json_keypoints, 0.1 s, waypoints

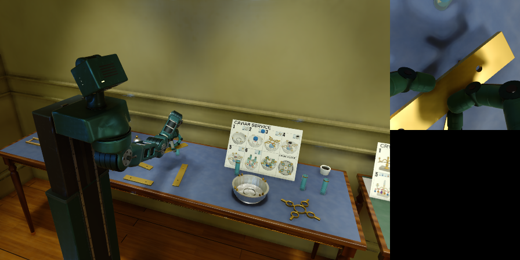R -20 634 128, 16 25 -96, 99 -8 14, 23, tips 0 -33 138, 1 0 126, -22 13 137. Base. Camera 678 -631 956, -37 82 -44, 91 42 3
{"arm": {"points": [-38.2, 604.1, 242.5, -40.6, 635.5, 124.7, 1.6, 631.9, 130.6], "thumb": [0.0, -32.6, 138.3], "index": [0.8, 0.4, 126.0], "middle": [-22.1, 12.7, 137.3]}, "base": [0.0, 0.0, 0.000]}

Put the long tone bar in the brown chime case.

{"arm": {"points": [-37.5, 605.5, 244.9, -33.3, 634.9, 127.8, -5.8, 632.5, 131.5], "thumb": [0.0, -14.1, 127.0], "index": [0.7, 0.4, 126.0], "middle": [-2.1, -2.2, 119.3]}, "base": [-85.0, 2.3, -0.061]}
